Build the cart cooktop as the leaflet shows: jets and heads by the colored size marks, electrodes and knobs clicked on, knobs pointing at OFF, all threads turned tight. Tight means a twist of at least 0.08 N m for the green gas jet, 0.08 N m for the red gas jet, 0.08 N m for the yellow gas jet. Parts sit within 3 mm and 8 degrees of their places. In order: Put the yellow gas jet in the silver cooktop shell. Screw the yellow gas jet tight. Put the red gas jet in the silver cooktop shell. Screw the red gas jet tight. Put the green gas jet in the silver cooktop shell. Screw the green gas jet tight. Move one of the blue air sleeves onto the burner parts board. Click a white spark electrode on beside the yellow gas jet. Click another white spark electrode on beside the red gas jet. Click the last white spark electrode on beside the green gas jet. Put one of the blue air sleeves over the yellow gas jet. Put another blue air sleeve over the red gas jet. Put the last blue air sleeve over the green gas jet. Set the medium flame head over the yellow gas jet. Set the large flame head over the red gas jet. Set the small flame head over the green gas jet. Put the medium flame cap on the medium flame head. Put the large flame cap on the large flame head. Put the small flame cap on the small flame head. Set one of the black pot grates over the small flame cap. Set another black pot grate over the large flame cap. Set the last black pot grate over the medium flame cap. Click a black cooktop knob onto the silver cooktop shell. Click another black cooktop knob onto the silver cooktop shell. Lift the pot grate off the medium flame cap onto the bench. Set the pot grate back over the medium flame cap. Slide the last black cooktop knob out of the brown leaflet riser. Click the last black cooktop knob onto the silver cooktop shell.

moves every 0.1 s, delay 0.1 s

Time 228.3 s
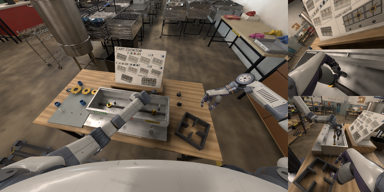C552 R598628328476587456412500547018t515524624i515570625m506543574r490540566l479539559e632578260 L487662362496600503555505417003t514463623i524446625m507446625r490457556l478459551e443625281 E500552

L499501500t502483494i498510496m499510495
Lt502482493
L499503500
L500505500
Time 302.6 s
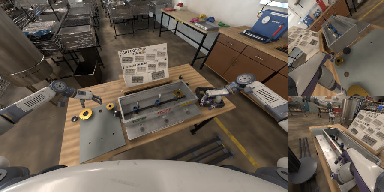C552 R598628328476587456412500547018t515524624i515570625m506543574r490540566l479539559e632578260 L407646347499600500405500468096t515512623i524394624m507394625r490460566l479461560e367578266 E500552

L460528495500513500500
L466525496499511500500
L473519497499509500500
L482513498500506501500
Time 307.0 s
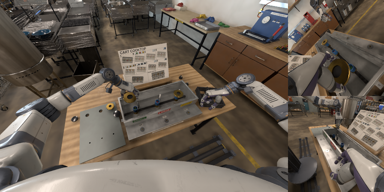C552 R598628328477587456412500547018t515524624i515570625m506543574r490540566l479539559e632578260 L476636355500600499400500495088t515503624i524400625m506400625r490457556l478458551e398588300 E500552

L556499508
L557498509
L556499509501501500500e547498519
L554504508e547497516
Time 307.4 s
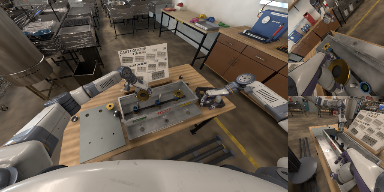C552 R598628328477587456412500547018t515524624i515570625m506543574r490540566l479539559e632578260 L499636358500600499400500495088t515503624i524400625m506400625r490457556l478458551e416589309 E500552

L551510508e548500511
L543521506e544505505
L534529505e539508500
L520530503e526510497
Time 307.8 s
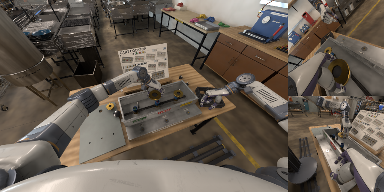C552 R598628328477587456412500547018t515524624i515570625m506543574r490540566l479539559e632578260 L523640362499600499400499496088t515503624i524400625m506400625r490457556l478458551e436589313 E500552

L508523501e514509496
L500512500e504505497
Le501501500
L500499499
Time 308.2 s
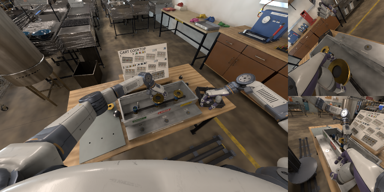C552 R598628328476587456412500547018t515524624i515570625m506543574r490540566l479539559e632578260 L528650363499600499400499496088t515503624i524400625m506400625r490457556l478458551e444593312 E500552

hold
L500499500
hold
hold
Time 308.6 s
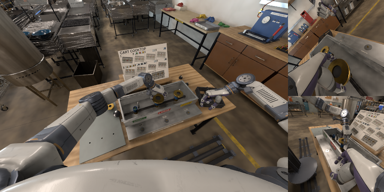C552 R598628328476587456412500547018t515524624i515570625m506543574r490540566l479539559e632578260 L529651363500600500400500496088t515503624i524400625m506400625r490457556l478458551e443593312 E500552

L500500499501500501500
L500502499
L501503499501500501500
L501504500
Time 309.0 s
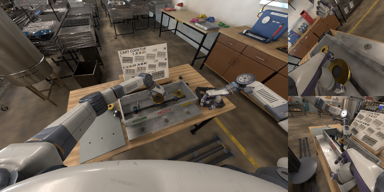C552 R598628328476587456412500547018t515524624i515570625m506543574r490540566l479539559e632578260 L528651363499600501400499496088t515503624i524400625m506400625r490457556l478458551e444593312 E500552

L500504500
L499505500
L500504500
L500504500
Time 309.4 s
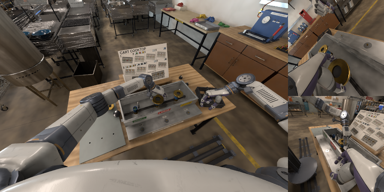C552 R598628328476587456412500547018t515524624i515570625m506543574r490540566l479539559e632578260 L528654363498600501400498496088t515503624i524400625m506400625r490457556l478458551e444594311 E500552

L500504500
L500504499
hold
L500499500
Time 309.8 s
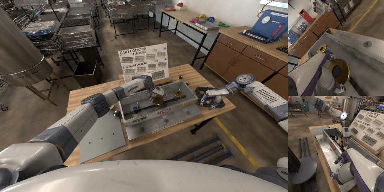C552 R598628328476587456412500547018t515524624i515570625m506543574r490540566l479539559e632578260 L528656363498600501400498496088t515503624i524400625m506400625r490457556l478458551e445594311 E500552

hold
hold
hold
hold
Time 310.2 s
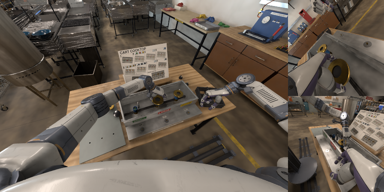C552 R598628328476587456412500547018t515524624i515570625m506543574r490540566l479539559e632578260 L528655363498600501400498496088t515503624i524400625m506400625r490457556l478458551e445594311 E500552

hold
L500498500t501477501i499512502
L500499499t500490501i500505501m500505500
Lt500501500i500499500m500499500
Lt500502500i500497500m500497500
L500499500t500504500i500496499m500495500
Lt501507499i500495499m500494500r500501502l500501501
Li500497499m500496500r500502506l500502505
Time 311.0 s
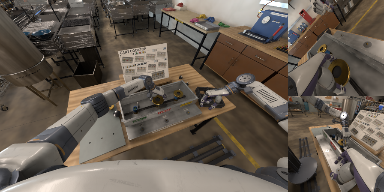C552 R598628328476587456412500547018t515524624i515570625m506543574r490540566l479539559e632578260 L529655363498600501400498496095t514507624i524397625m506397625r490457556l478458551e445594311 E500552

Lr500501504l500501504
Lr500503504l501502504
Lr500502504l501501504
L500498500l501501504
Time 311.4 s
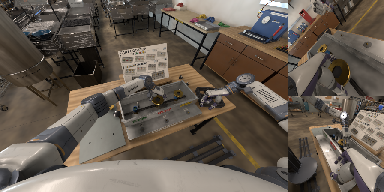C552 R598628328476587456412500547018t515524624i515570625m506543574r490540566l479539559e632578260 L528655363498600501400498496096t515513623i524394624m506394625r490459561l478460555e445594311 E500552

L500490500t500499500
L498480500t500494502i500508502m500506500r500499502l500500502
L489472500t500489502i500509502m500511500r500499502
L476471499t500493501i500508501
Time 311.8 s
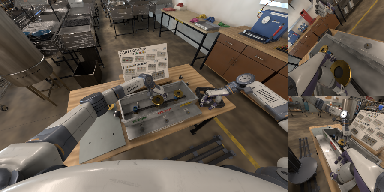C552 R598628328476587456412500547018t515524624i515570625m506543574r490540566l479539559e632578260 L528651363498600501400498496096t515512623i524395624m506395625r490461565l479461559e443593312 E500552

L461480498t500496500i500504500m500505500
L450492497499500500500i500502500m500502500
L443500496e452501489
L443501496t500499499e453499486
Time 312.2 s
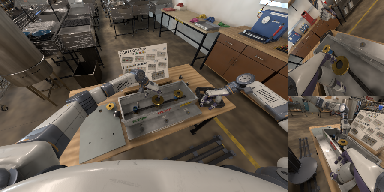C552 R598628328476587456412500548018t515524624i515570625m506543574r490540566l479539559e632578260 L514643362498600501400498496084t515503625i524404626m506404625r490460566l479461560e429591311 E500552

L444501497499499499500t500498501i500502500m500502500e456499484
L444500497t500490501i499506500m500505500r500500498l500499498
L444500496t500496500i499500500m500502500r500500499l500500499
L444500496t500490500i500502500m500504500r500500498l500499498
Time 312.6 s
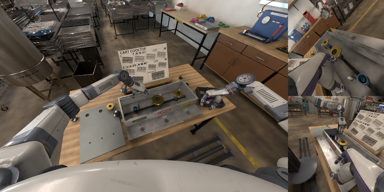C552 R598628328476587456412500548018t515524624i515570625m506543574r490540566l479539559e632578260 L491643361499600501400499495079t515501625i524407626m506406625r490460566l479461559e410591305 E500552

L443501497t500505499i500497500m500497500r500500501l500500501
L444501497
L444500497499499500500m500496500e470491481
L444500497
